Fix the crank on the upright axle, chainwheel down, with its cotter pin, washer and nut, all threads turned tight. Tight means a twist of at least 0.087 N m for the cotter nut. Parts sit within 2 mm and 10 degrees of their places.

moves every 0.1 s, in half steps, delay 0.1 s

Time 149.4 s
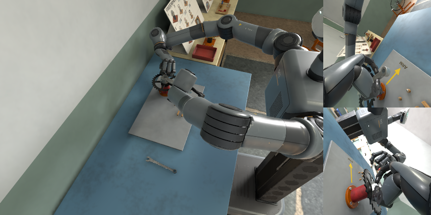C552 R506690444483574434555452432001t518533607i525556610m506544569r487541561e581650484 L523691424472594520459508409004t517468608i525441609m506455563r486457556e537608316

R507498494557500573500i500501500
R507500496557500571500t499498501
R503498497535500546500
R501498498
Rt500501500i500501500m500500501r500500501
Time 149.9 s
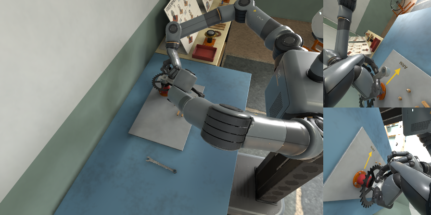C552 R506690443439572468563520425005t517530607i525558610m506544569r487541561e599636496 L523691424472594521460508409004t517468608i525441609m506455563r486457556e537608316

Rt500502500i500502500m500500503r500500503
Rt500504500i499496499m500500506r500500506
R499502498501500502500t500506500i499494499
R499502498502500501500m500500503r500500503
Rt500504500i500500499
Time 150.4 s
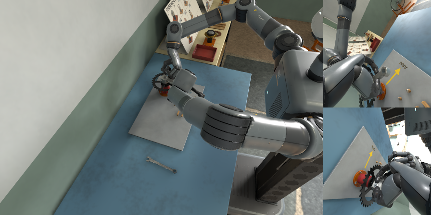C552 R506690443438572468563520425002t517532608i525557609m506544573r487540565e600635496 L523691424472594520459508409004t518468608i525441609m506455563r486457556e537608316

Rt500501499i500497498
R498500499499500498500t501506496i500492495m500500497r500500497
R498500499494500493500t501510494i499488493
R494500502475500468500t502512494i499488493m500500497r500500497
R490500503453498440500t502511495i499489494m500500497r500500497
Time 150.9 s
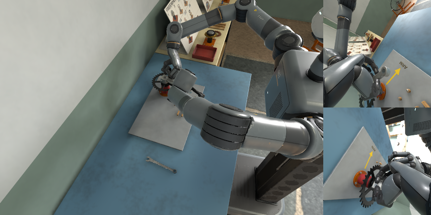C552 R506690443439573468563519425000t517534607i525555609m506544573r487540565e599636496 L523691424472594520459508409004t518468608i525441609m506455563r486457556e537608316

R488500503442498425500t502512494i499489493m500500497r500500497
R488504501445500428500m500500497r500500497
R492504500464500454500t503511494m500500497r500500497
R495504497485500481500t502509496i499492495
R496504495496500495500t501503499i500497498m500500501r500500501
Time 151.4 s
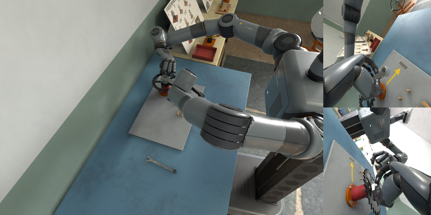C552 R506690444481574436557455431000t516534607i525554609m506544569r487541561e581650484 L523691424472594520459508409004t518468608i525441609m506455563r486457556e537608316

R498504494499500496500t500499500i500501500
R498504494502500499500t500498500
R499504496508500508500t500498500i500503500
R503502495528500536500
R505500495548500561500t499497501e571430555
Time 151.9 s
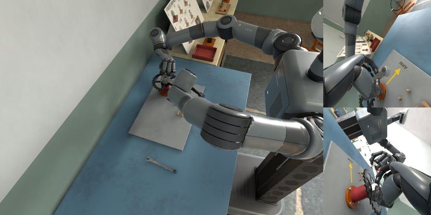C552 R506690444483574435556453432000t517533606i525556609m506544569r487541561e581650484 L523691424472594520459508409004t518468608i525441609m506455563r486457556e537608316

R507498494557500573500
R507498494555500572500t500503501i500497500m500500506r500500506
R503498495536500548500t500505501i499495500
R501498496514500519500
R498502499t500505500i500500499m500500501
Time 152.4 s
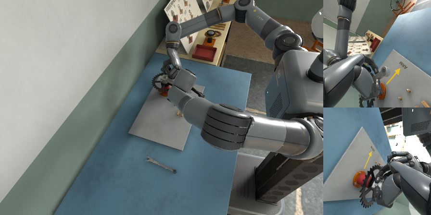C552 R506690443439572468563520425000t517534607i525555609m506544574r487540566e599635496 L523691424472594520460508409004t518468608i525441609m506455563r486457556e537608316

Rt501504498i500495497m500500499r500500499
R498502499499500496500t501508495i499491494m500500497r500500497
R497502497493500489500t501511494i499487492
R494502500473500464500t501510495i499489493m500500497r500500497
R490502503452500438500t501509496i499490495m500500497r500500497 Lt501491496i499512493
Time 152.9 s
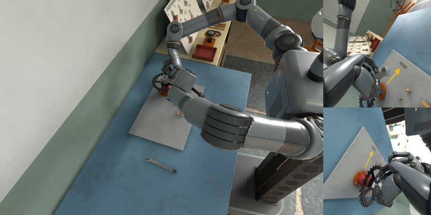C552 R506690443439573468563519425000t518534608i525555609m506544572r487541564e599635496 L523691424472594520459508409004t518468608i525441609m506455563r486457556e537608316

R488502503442500425500t501510495i499490494m500500497r500500497
R490504501445500428500t502511495i499489493m500500497r500500497
R494504500465500454500t502512494i499488492m500500497r500500497
R497504497484500479500t501509496i499491494m500500498r500500498
R498504494494500493500t501503499i500497499m500500501r500500501
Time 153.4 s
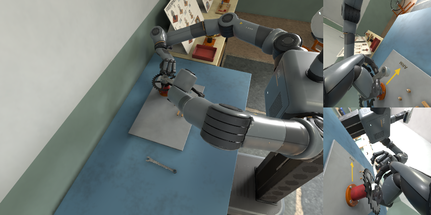C552 R506690444482574435556454431000t517535608i525555609m506544568r487541560e581649485 L523691424472594520459508409004t517469607i525441609m506455563r486457556e537608316

Rt500499500i500501500m500500502r500500502
R498504494502500499500i500502500
R500504494508500506500t500498500i500503500
R502502493528500534500
R506500492547500560500t500497501e569434554
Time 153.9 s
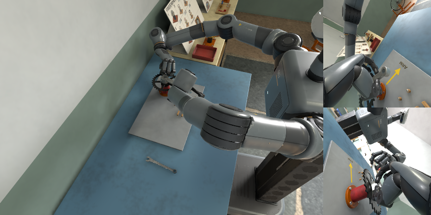C552 R505690444482574435555453431000t518534607i525557609m506544569r487541561e581650484 L523691424472594520460508409004t517469607i525441609m506455563r486457556e537608316

R509498493557500573500e587426553
R507500494555498572500t499500501i500497500m500499506r500500506
R505500495535498546500i499494499
R499498498513500517500
Rt499502499i500499499r500500501
